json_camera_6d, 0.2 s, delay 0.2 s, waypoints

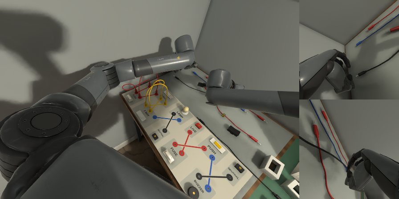R 412 10 573, 40 77 50, 77 -58 27, 0, tips 17 36 107, 25 57 109, 6 45 63, -14 43 56. L 175 -183 704, -26 50 82, -62 57 -54, 9, tips 17 -28 108, 26 -65 109, 6 -43 75, -13 -40 67. Base. Head 28 52. Camera 1329, 0 -61 -79
{"right": {"position": [0.412, 0.010, 0.573], "rotation": [-0.497, -0.272, 0.824, 0.770, -0.575, 0.275], "gripper": 0.000, "thumb": [0.017, 0.036, 0.107], "index": [0.025, 0.057, 0.109], "middle": [0.006, 0.045, 0.063], "ring": [-0.014, 0.043, 0.056]}, "left": {"position": [0.175, -0.183, 0.704], "rotation": [0.742, 0.650, -0.162, -0.618, 0.570, -0.542], "gripper": 0.009, "thumb": [0.017, -0.028, 0.108], "index": [0.026, -0.065, 0.109], "middle": [0.006, -0.043, 0.075], "ring": [-0.013, -0.040, 0.067]}, "base": [0.000, 0.000, 0.000], "head": [0.490, 0.908]}

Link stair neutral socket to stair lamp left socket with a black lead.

{"right": {"position": [0.408, 0.009, 0.565], "rotation": [-0.587, -0.425, 0.689, 0.780, -0.526, 0.340], "gripper": 0.001, "thumb": [0.018, 0.041, 0.105], "index": [0.025, 0.053, 0.106], "middle": [0.006, 0.045, 0.063], "ring": [-0.013, 0.042, 0.057]}, "left": {"position": [0.176, -0.182, 0.704], "rotation": [0.742, 0.651, -0.162, -0.618, 0.570, -0.542], "gripper": 0.009, "thumb": [0.017, -0.027, 0.108], "index": [0.025, -0.065, 0.109], "middle": [0.006, -0.043, 0.075], "ring": [-0.013, -0.040, 0.066]}, "base": [0.000, 0.000, 0.000], "head": [0.486, 0.908]}
